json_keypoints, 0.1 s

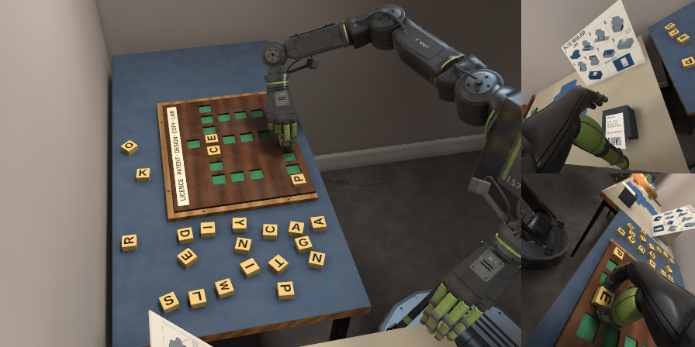R 281 -592 46, 0 0 -100, 36 93 0, 29, tips 15 26 124, 23 70 125, 6 70 125, -10 43 56, -22 42 50. L 402 79 221, 1 0 -100, -100 0 -1, 96, tips 15 12 123, 21 -106 124, 4 -106 125, -13 -107 122, -28 -104 102. Base. Camera 934 306 1016, -38 -59 -71, -85 53 0
{"right": {"points": [280.6, -591.4, 166.3, 272.4, -614.7, 46.3, 290.0, -569.0, 46.2], "thumb": [15.1, 25.6, 124.1], "index": [23.4, 69.6, 125.2], "middle": [6.0, 69.6, 125.2], "ring": [-10.0, 43.1, 55.7], "little": [-21.9, 41.6, 50.5]}, "left": {"points": [400.9, 79.5, 341.1, 343.6, 79.2, 220.8, 459.6, 79.3, 221.5], "thumb": [15.1, 12.0, 123.1], "index": [21.1, -105.7, 124.2], "middle": [4.0, -106.2, 125.3], "ring": [-12.5, -106.9, 121.6], "little": [-28.1, -104.4, 102.2]}, "base": [0.0, 0.0, 0.000]}

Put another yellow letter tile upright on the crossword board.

{"right": {"points": [281.7, -590.9, 166.2, 275.7, -607.6, 46.3, 288.1, -575.4, 46.2], "thumb": [16.2, 41.7, 120.0], "index": [22.5, 61.2, 123.4], "middle": [5.5, 61.2, 122.1], "ring": [-10.2, 43.4, 55.6], "little": [-21.2, 40.8, 51.2]}, "left": {"points": [400.8, 79.6, 341.5, 343.6, 79.3, 221.1, 459.6, 79.3, 221.9]}}
